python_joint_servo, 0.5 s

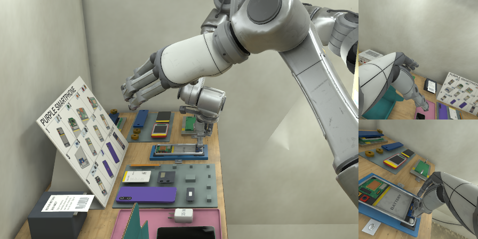R joints 95 58 -127 105 -109 77 -11, 523 -384 30, 14 -6 -99, -8 -100 5, 7, tips 17 34 123, 18 68 124, 7 47 80, -11 44 71. L joints 43 64 -4 131 65 -84 104, 612 264 441, 33 -71 -62, -89 -45 5, 104, tips 9 10 133, 25 -112 135, 7 -113 135, -11 -113 131. Torso joints 722. Base. Camera 580 985 653, 1 -93 -36, -100 1 -4
right.servo_j([1.657, 1.008, -2.208, 1.840, -1.907, 1.345, -0.199])
right.gripper.move(0.007)
right.move_thumb(0.017, 0.034, 0.123)
right.move_index(0.018, 0.068, 0.124)
right.move_middle(0.007, 0.047, 0.080)
right.move_ring(-0.011, 0.044, 0.071)
left.servo_j([0.756, 1.124, -0.065, 2.291, 1.127, -1.471, 1.807])
left.gripper.move(0.104)
left.move_thumb(0.009, 0.010, 0.133)
left.move_index(0.025, -0.112, 0.135)
left.move_middle(0.007, -0.113, 0.135)
left.move_ring(-0.011, -0.113, 0.131)
torso.move(0.722)
base.move(0.000, 0.000, 0.000)

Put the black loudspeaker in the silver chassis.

right.servo_j([1.690, 1.033, -2.204, 1.862, -1.891, 1.364, -0.218])
right.move_index(0.018, 0.067, 0.124)
